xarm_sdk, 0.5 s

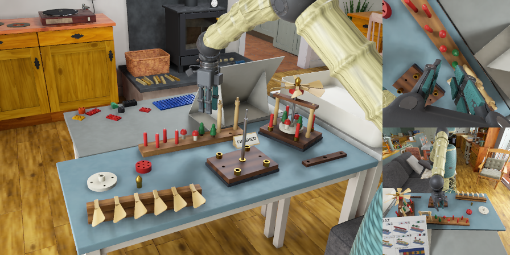R 841 -457 164, -1 0 -100, 13 -99 0, 32. Base. Camera 126 570 705, 55 -71 -45, -79 -62 1
arm.set_servo_cartesian([841.5, -457.0, 163.7, 179.9, 0.5, 7.2])
arm.set_gripper_position(244)
base.move(0.0, 0.0, 0.0)

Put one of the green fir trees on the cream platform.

arm.set_servo_cartesian([895.5, -476.3, 104.8, 179.5, 0.2, 0.1])
base.move(0.1, 0.0, 0.0)
